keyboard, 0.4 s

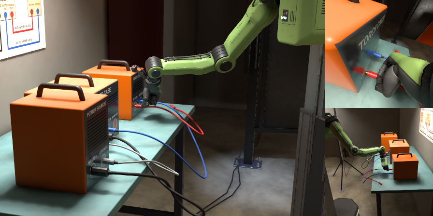R -71 541 1950, -32 95 -6, 32 17 93, 0, tips 15 36 107, 19 54 109, 7 45 62, -10 43 55. Base. Camera 588, 0 27 96, 100 -1 0

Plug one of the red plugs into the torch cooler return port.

> a9 r1
